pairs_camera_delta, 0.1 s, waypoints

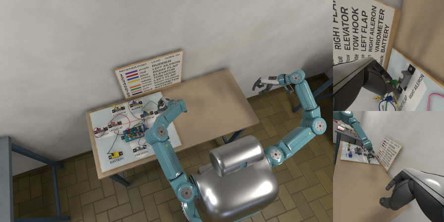R 554 -124 1282, -26 54 80, -85 -52 7, 15, tips 15 26 124, 15 68 126, 7 44 74. L -47 -21 1433, -55 51 66, 30 86 -41, 4, tips 16 -34 125, 15 -60 126, 7 -45 64. Base. Camera 1356, -2 -43 -90

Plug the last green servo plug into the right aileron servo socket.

R: position x=+1 y=+0 z=+1 rotation rx=-0.1 ry=+0.4 rz=+0.4 grip=+1 thumb thumb_x=+0 thumb_y=-1 thumb_z=+1 index index_x=+0 index_y=+0 index_z=+0 middle middle_x=+0 middle_y=+0 middle_z=+0 | L: position x=+0 y=+2 z=+4 rotation rx=+0.2 ry=+0.1 rz=+0.1 grip=-4 thumb thumb_x=+0 thumb_y=-7 thumb_z=-2 index index_x=+1 index_y=+9 index_z=-2 middle middle_x=+0 middle_y=+0 middle_z=+0 | base forward=+0 left=+0 turn_left=+0.0
